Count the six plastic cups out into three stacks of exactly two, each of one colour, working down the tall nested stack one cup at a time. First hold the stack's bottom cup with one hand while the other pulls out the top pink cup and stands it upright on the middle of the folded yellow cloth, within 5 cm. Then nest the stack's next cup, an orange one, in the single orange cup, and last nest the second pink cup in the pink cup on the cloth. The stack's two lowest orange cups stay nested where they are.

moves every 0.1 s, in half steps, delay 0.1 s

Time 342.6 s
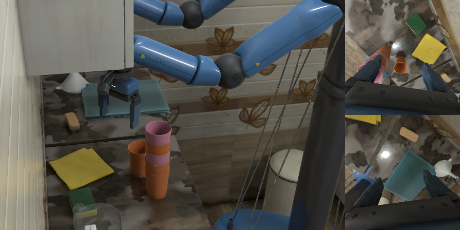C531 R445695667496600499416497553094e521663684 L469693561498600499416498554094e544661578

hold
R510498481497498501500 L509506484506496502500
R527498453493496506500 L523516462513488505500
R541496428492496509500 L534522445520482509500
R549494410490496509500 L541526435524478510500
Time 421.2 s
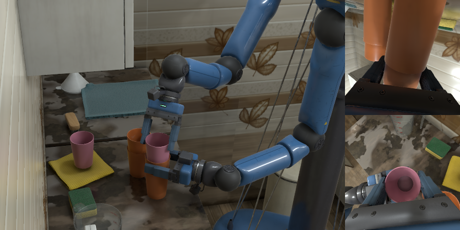C531 R495713561480583447407500536073e552698650 L490730566404496529471500404074e613724593

R487412505500506500500
R455436520500512500500
R422470534500516500500
R406496543500516500500
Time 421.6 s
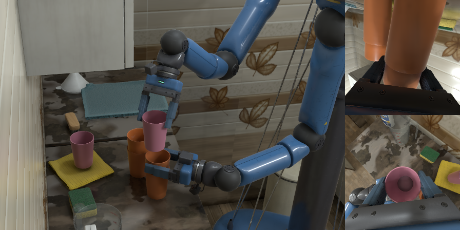C531 R490696564477583449409500541073e547691646 L490730566404496529471500404074e613724593

R402510547500518500500
R403516548500518500500
R404518546500516500500
R405518544500516500500
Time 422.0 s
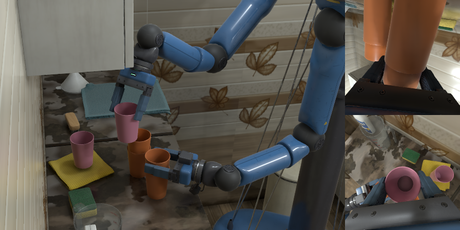C531 R469697574471583452415501552073e538686650 L490730566404496529471500404074e613724593

R405520544499514502500
R404520546501514503500
R409520546502512501500
R423518537500510500500
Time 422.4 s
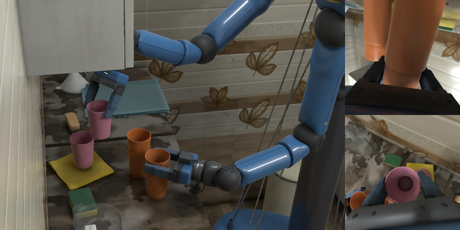C531 R448702584466583456421500561073e529680654 L490730566404496529471500404074e613724593

R441514527499508502500
R468508515
R491500505
hold
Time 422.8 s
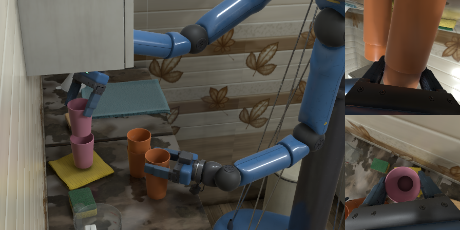C531 R435705590463583458425500566073e522673657 L490730566404496529471500404074e613724593

hold
hold
hold
R500524500
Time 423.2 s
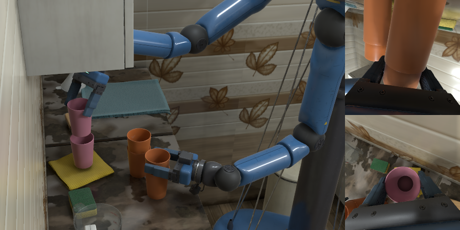C531 R435705590463583458425500566073e523674657 L490730566404496529471500404074e613724593

R500548500
R500558500
R500556500
R500552500
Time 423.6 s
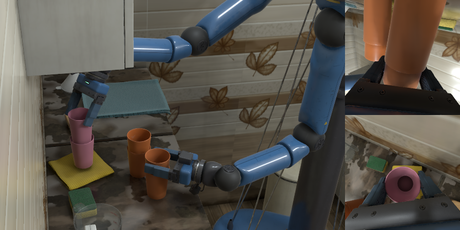C531 R435715590463583458425500566073e523676657 L490730566404496529471500404074e613724593

R500544500
R500532500
R500522500
R500512500
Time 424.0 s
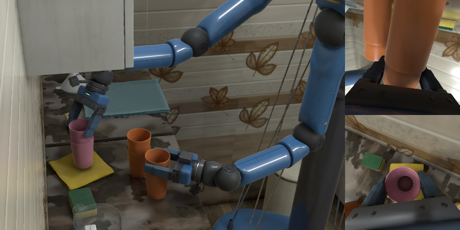C531 R435724590463583458424500566073e524677657 L490730566404496529471500404074e613724593

hold
hold
hold
R500502500
R500504500
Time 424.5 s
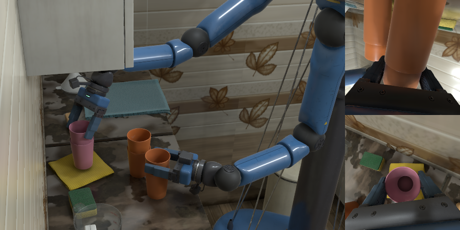C531 R435725590463583458424500566073e524677658 L490730566404496529471500404074e613724593

hold
hold
hold
R500504500500502500522 L500500500500500500520
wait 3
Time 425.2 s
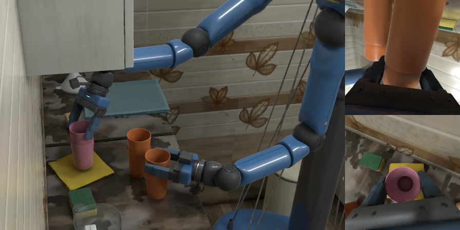C531 R435725590463583458425500566073e524677658 L490730566404496529471500404074e613724593

hold
hold
hold
hold
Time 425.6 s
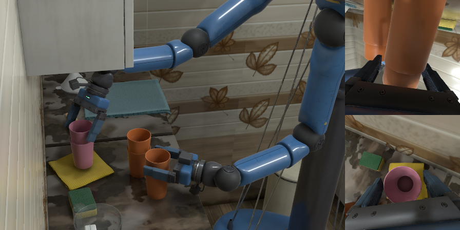C531 R435726590463583458425500566094e524677657 L490730566404496529471500404094e613724593

hold
R509480508 L525498493
R518458519 L549498486
R526446531 L567496481
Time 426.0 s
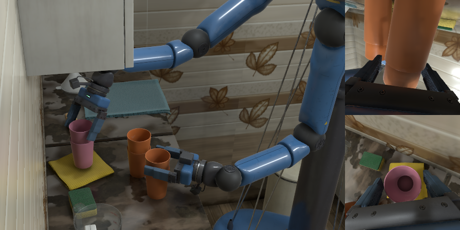C531 R435724591463583458425500566094e525679658 L492730565404496529471500404094e614724594

R532442537 L574494479
R537446542 L577494478
R538454544 L575494477
R532464537501498498500 L562496481
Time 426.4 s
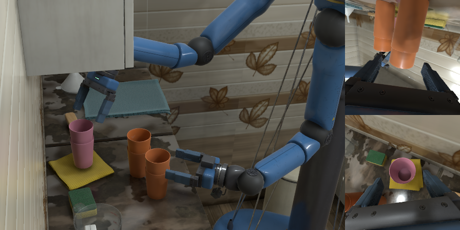C531 R442712598462582458425500566094e529688662 L508729561404496529471500404094e621724600

R525474528 L547498487
R513486516 L525500493
hold
hold
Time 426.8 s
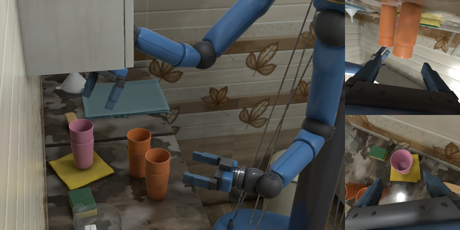C531 R448706605463583458425500566094e532692665 L519728558404496529471500404094e623723604

hold
L500498500
hold
hold
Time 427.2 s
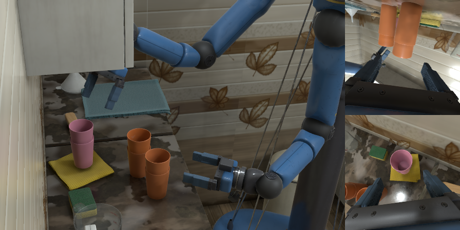C531 R447706605463583458425500566094e532692665 L518728557404496529471500404094e622723604

hold
hold
hold
hold
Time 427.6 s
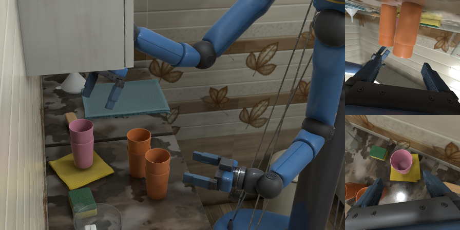C531 R448706605463583458425500566094e532692665 L519728558404496529471500404094e623723604

hold
hold
hold
hold
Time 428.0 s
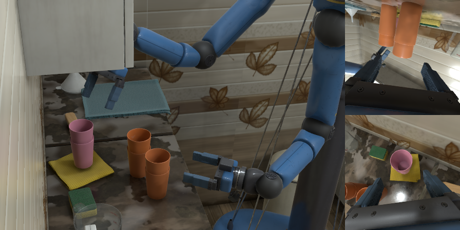C531 R448706605463583458425500566094e532692665 L519728558404496529471500404094e623723604

done
